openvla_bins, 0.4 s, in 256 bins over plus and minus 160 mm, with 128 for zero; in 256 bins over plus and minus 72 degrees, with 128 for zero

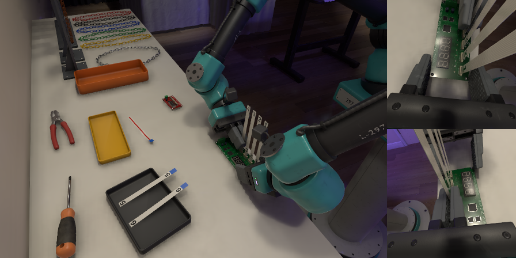R 125 34 691, 39 85 -34, -90 28 -33, 3. L 145 95 643, -34 0 94, 91 -27 33, 59. Camera 517, 1 -75 -66

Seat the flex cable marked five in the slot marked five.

127 126 129 128 128 128 22 129 129 126 128 128 128 200
